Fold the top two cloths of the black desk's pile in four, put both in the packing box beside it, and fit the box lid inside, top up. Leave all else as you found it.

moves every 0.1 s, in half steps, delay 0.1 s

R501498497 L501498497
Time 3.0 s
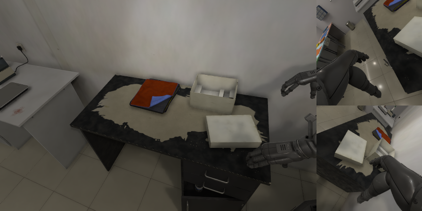C544 R650653408500600500404500529096t515488623i521606624m504606625r487607622l472604602e752598407 L583658328500600500596500471096t515512623i521394624m504394625r487393622l472396602e614646251

Lm500502500
Li498500500m500519499r500511501l500502501
Li496500500m500544485r500542494l502524507
Li495500500m502556462r502564467l506554496
Lm502542456r503552448l507562468
Li498500500m502519468r502524454l504539454
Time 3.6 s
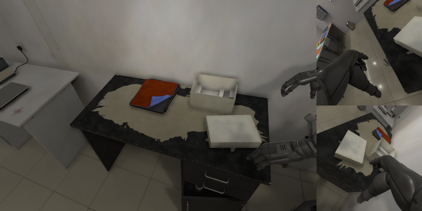C544 R650653408500600500404500529096t515488623i521606624m504606625r487607622l472604602e752597407 L583658328501600500596499471076t515512623i517395624m505447601r488449604l476436606e614646251

Lr501504475l502512462
Lm500502493
Lm500500495r500500498
Rm500498500 Lr500500498l500500498
Ri498500500m500481499r500489501l500498501
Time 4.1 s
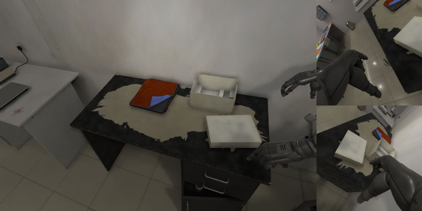C544 R650653408500600500404500529096t515488623i521606624m504606625r487607622l472604602e752598407 L583658328500600500596499471071t515512623i516395624m506457575r490460567l479461561e614646251

Ri496500500m500456485r500458494l502476507
Ri495500500m502444462r502436467l506446496
Rm502458456r503448447l507438468
Ri498500500m502481468r502475456l504461454
Rl502488462
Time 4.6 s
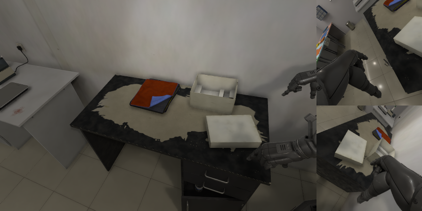C544 R650653408500600500404500529072t515488623i516604624m506546586r490540581l478542588e752598407 L583658328500600500596499471072t515512623i516395624m506456574r490460566l478461560e614646251

Rm500498493
Rm500500495r500501495l501500494
Rr500500498l500500498 B501501499
Rr500500498 B503503498
Rr500500498 B505507495
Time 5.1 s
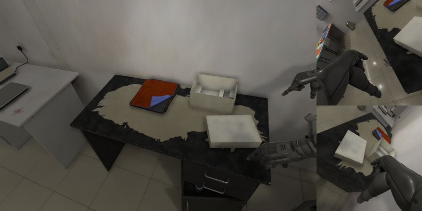C544 R650653408500600500404500529072t515488623i516605624m506544574r490540568l479539560e752598407 L583658329500600500596499471072t515512623i516395624m506456574r490460566l478461560e614646251

Rr500500498 B508511492
R500496496 B511515489
Rr500501499 B514518487
B517522485
B519525482
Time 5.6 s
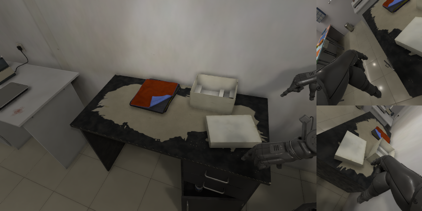C544 R647653405500600500405500533072t515488623i516605624m506544574r490540566l478539560e749597401 L577658328500600500595499467072t515512623i516395624m506456574r490460566l478461560e606646250

B522528479
B525531477
B527534475
B529537473
B531540471
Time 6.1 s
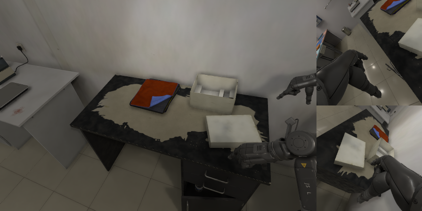C544 R640653400500600500408500540072t515488623i516605624m506544574r490540566l478539560e742597388 L564658329500600500592499460072t515512623i516395624m506456574r490460566l478461560e588646249

B534543469
B536545467
B538547465
B539549464
B542552461
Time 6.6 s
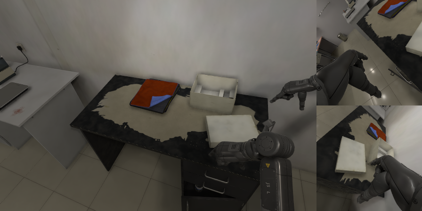C544 R629653394500600500414500551072t515488623i516605624m506544574r490540566l478539560e729597370 L546658332500600500586499449072t515512623i516395624m506456574r490460566l478461560e560646249

B543553460
B544554460
B546556459
B547557458
B547558457
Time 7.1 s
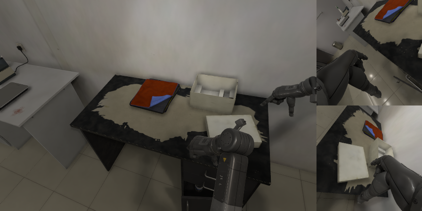C544 R615653388500600500423500563072t515488623i516605624m506544574r490540566l478539560e711597350 L523658339500600499578499437072t515512623i516395624m506456574r490460566l478461560e526646255

B548559456
B549560455
B548560456
B549561455
B549560455
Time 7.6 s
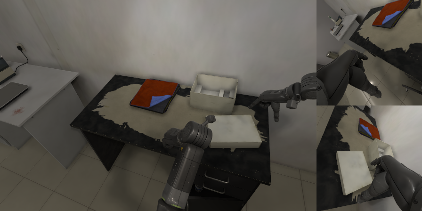C544 R599653383500600500434500575072t515488623i516605624m506544574r490540566l478539560e687598331 L500658351500600499566499425072t515512623i516395624m506456574r490460566l478461560e489646267

B549560455
B549560456
B548559456
B547557457
B546556458
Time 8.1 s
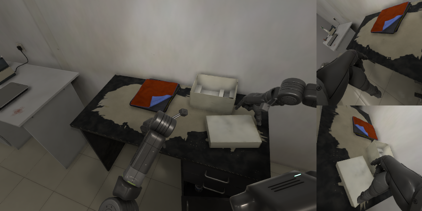C544 R581653382500600500447500585072t515488623i516605624m506544574r490540566l478539560e660598315 L479659366500600499553499415072t515512623i516395624m506456574r490460566l478461560e454646285

B546557458
B544555460
B542553461
B541551462
B540549463
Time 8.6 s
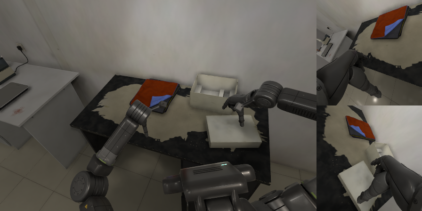C544 R566653383500600500460500592072t515488623i516605624m506544574r490540566l478539560e634598306 L462658382500600499540499408072t515512623i516395624m506456574r490460566l478461560e426646307

B537546466
B536545467
B533542470
B531539471
B528536474
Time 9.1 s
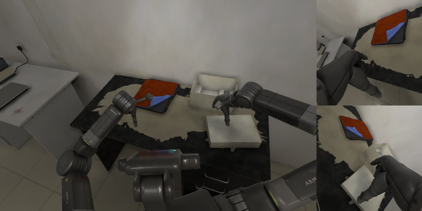C544 R553653386500600500472500596072t515488623i516605624m506544574r490540566l478539560e610598300 L450658398500600499528499404072t515512623i516395624m506456574r490460566l478461560e404646328

L502496496 B527534475
B524531477
B521526480
B518524483
B516521485
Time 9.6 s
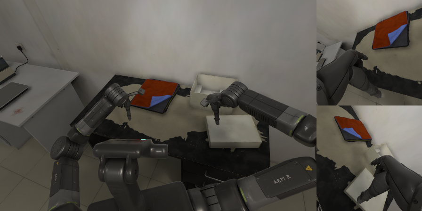C544 R545653388500600500480500598072t515488623i516605624m506544574r490540566l478539560e594598298 L443658409500600499520499402072t515512623i516395624m506456574r490460566l478461560e391646344

B513517488
B511513490
B508510493
B505506495
B502503498
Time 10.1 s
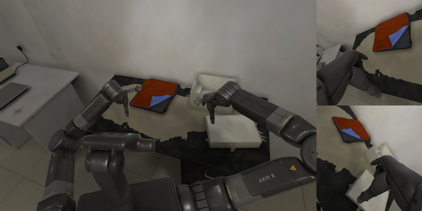C544 R541653390500600500484500599072t515488623i516605624m506544574r490540566l478539560e586598298 L440658415500600499516499401072t515512623i516395624m506456574r490460566l478461560e385646353

B505504493
B515509483
B528516469
B539523457
B547528447
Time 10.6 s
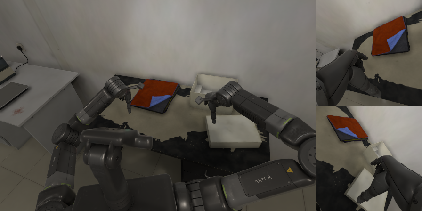C544 R544652391500600500490500600072t515488623i516605624m506544574r490540566l478539560e582597298 L445658422500600500510500400072t515512623i516395624m506456574r490460566l478461560e384646362

B553530442
B556531438
B555530439
B551529442
B545525450
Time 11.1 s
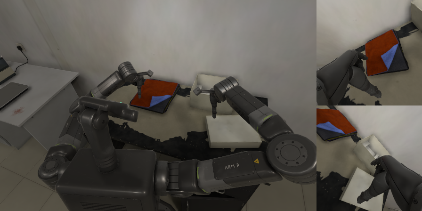C544 R550653399500600500512500599072t515488623i516605624m506544574r490540566l478539560e568598298 L460658451500600499488499401072t515512623i516395624m506456574r490460566l478461560e388646403

B535520461
B523514474
B511507487
hold
hold
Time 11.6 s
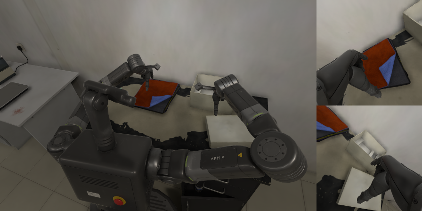C544 R553653402500600500522500597072t515488623i516605624m506544574r490540566l478539560e559598299 L469658463500600499478499403072t515512623i516395624m506456574r490460566l478461560e394646427

hold
hold
hold
hold
hold
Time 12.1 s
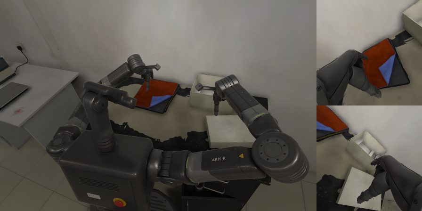C544 R553653402500600500522500598072t515488623i516605624m506544574r490540566l478539560e560597300 L469658462500600499478499402072t515512623i516395624m506456574r490460566l478461560e394646426

hold
hold
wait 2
R499498498
R502498496
R510500494501502502500e512520493
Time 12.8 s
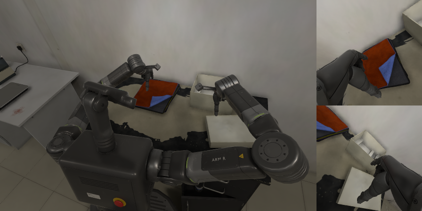C544 R553653401500600500522500598072t515488623i516605624m506544574r490540566l478539560e559598300 L470658462500600499478499402072t515512623i516395624m506456574r490460566l478461560e394646426

R517504490502504503500e519534489
R524510489503506505500e527548487
R526516490504506507500e532558487
R527522491505506509500e535572489
R527530494503504510500e538584494
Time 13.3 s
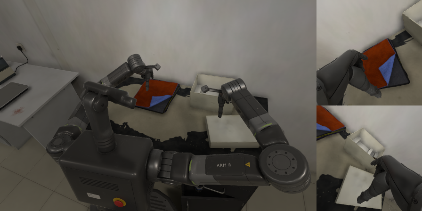C544 R559655400495600502526499597072t515488623i516605624m506544574r490540566l478539560e564606297 L470658462500600500478499402072t515512623i516395624m506456574r490460566l478461560e394646426

R523536501503504510500e539596503
R517542509501502511500e538602515
R505548518501500511500e536610528
R494550529499496510500e534614543
R479550540499492510500e527614560
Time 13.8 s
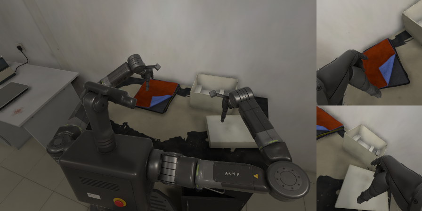C544 R563666402486599504527500596072t515488623i516605624m506544574r490540566l478539560e573629298 L470658462500600500478499402072t515512623i516395624m506456574r490460566l478461560e394646426

R466548549499490507500e519608574
R453542559499488503500e510598591
R439530567500484500500e502584605
R428520571498482497500e494570611
R419512572499482494500e487556614
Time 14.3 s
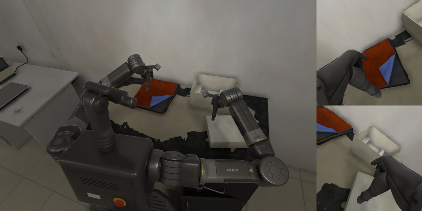C544 R553676415482598501517502598072t515488623i516605624m506544574r490540566l478539560e577654317 L470658462500600499478499402072t515512623i516395624m506456574r490460566l478461560e394646427

R415500569500482491500e479542613
R414494563500482488500e475530609
R415486557502482487500e470518605
R420480550502484487500e468508594
R427478542502486487500e469500582
